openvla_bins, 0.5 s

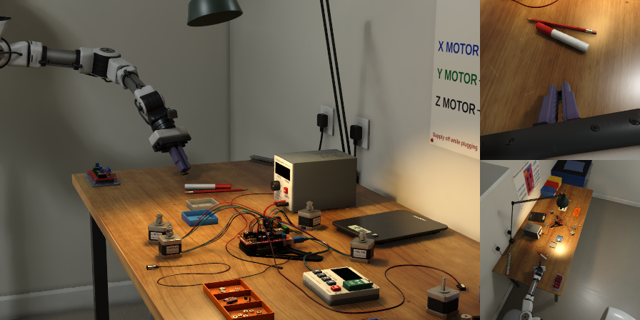R -162 19 2282, 45 84 -31, -73 14 -67, 8. Base. Camera 548, 0 -98 -21

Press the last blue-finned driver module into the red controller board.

55 86 126 128 159 136 0 128 128 128
